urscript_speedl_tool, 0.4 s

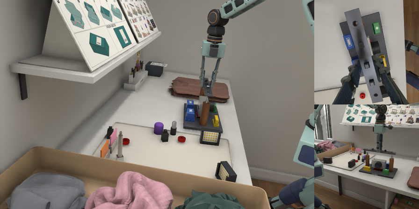R 257 348 1146, -1 100 0, 100 1 -10, 31. Base. Camera 530, 3 38 92, 100 -9 0

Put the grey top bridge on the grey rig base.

speedl(in_tool([0.003, 0.003, 0.005, 0.00, -0.01, 0.01]), a=5)
rq_move(219)
set_base([0.000, 0.000, 0.000])
